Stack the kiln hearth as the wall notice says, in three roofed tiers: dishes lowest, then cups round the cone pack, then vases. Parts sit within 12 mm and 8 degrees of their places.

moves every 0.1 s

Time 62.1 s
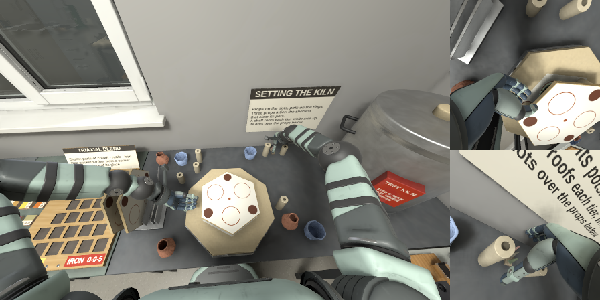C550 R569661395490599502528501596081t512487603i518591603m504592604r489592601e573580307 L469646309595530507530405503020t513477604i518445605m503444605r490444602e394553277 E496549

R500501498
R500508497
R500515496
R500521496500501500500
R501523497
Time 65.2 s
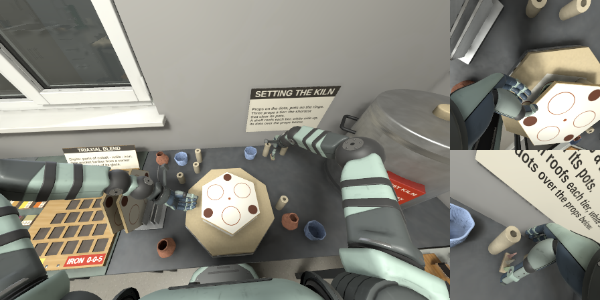C550 R568659388489599503529501596081t513488603i518591604m504592604r489592601e581573304 L469644309595530507530405502021t513477604i518444605m503444605r490444602e394552276 E496549

R519481502504504510500t500510502i500491502m500492501r500491501 L493483509508505508500t500509500i500491500m500491500r500491500
R528491504506507516500t500510501i500489501m500490500r500489500 L489492515512507513500t500511500i500489500m500489500r500490500
R535498507507508519500t500506500i500495500m500489500r500495500 L486499524517510517500t500511500i500489500m500489500r500489500
R535501508507508519500t500504500i500497500m500495501r500496500 L483503529520512520500t500512500i500489500m500489500r500489500
R528502505506507516500t500501500m500499500r500496500 L481506529522513521500t500509500i500491500m500491500r500491500
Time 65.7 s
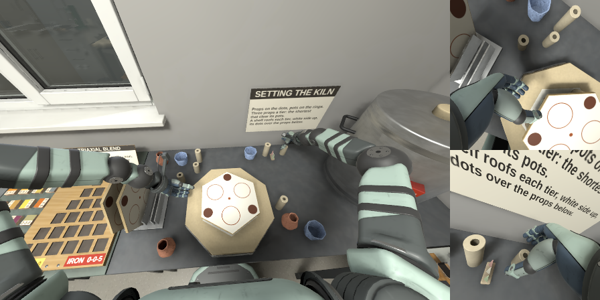C550 R581654392463592515540501592067t513500605i518580605m504578605r490581602e592577298 L462641319585552503551418473051t512492604i518429605m503429605r490428603e400543278 E496549

R519501502505505511500t500506500i500496500m500499500 L480506528522513521500i500495500
R509499500503503505500t500501500i500500499r500499500 L480506528522513522500
Rt500501500i500501500m500499500r500499500 L481506528522513522500
Rt500499500i500499500m500499500 L481507528522513521500
Ri500498500 L481509527522512520500
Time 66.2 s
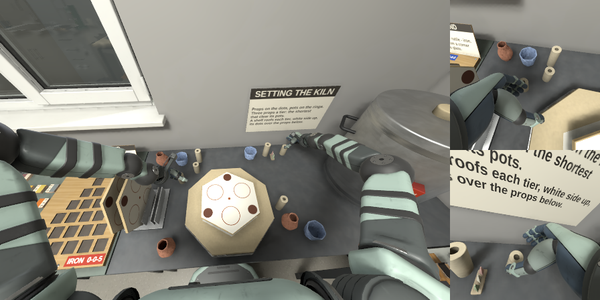C550 R586655393455587522545501589063t513502605i518578605m504578605r490577602e595580296 L451646336561579512563462432062t512498604i518424605m503423605r490423603e410541284 E496549

L483511524520511519500
L485513520517510516500
L489515514512507512500
L493514509508504508500
L496509504505502504500
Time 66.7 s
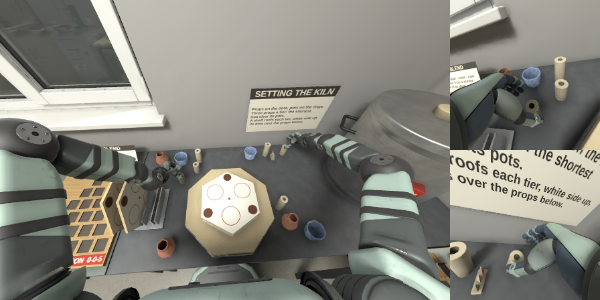C550 R586655393455587521545501589062t513502605i518576605m504577605r490577602e595580296 L444653346542587526556498417062t512498604i518424605m503423605r490423603e414549291 E496549

hold
hold
hold
hold
hold
R498499499
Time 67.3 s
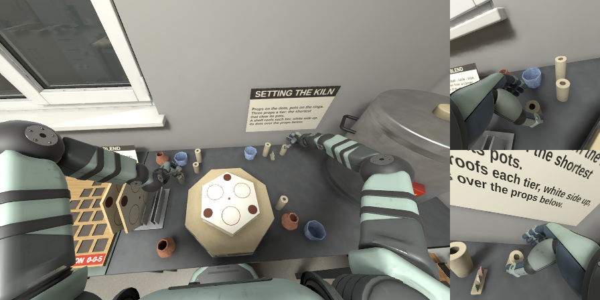C550 R586655393455587521545501589062t513502605i518576605m504577605r490577602e595580296 L443654346541587528555500417062t512498604i518424605m503423605r490423603e414550291 E496549

hold
hold
hold
R499508498t500503500i500496500m500496500r500497500
R499518498t500506500i500492500m500493500r500493500
R500520498500499501500t500509500i500490500m500490500r500490500
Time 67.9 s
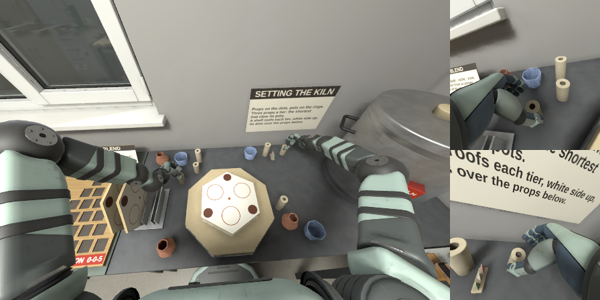C550 R586659393455587521545501589056t513505605i518572605m504574605r490574602e594583297 L443654347541587528555500417062t512498604i518424605m503423605r490423603e414550291 E496549

R499516498t500511500i500489500m500489500r500489500
R499510498t500511500i500489500m500489500r500489500
R499504498t500510500i500489500m500489500r500489500
Rt500510500i500495500m500495500r500495500 L499500499
Rt500503500i500496500m500495500r500495500
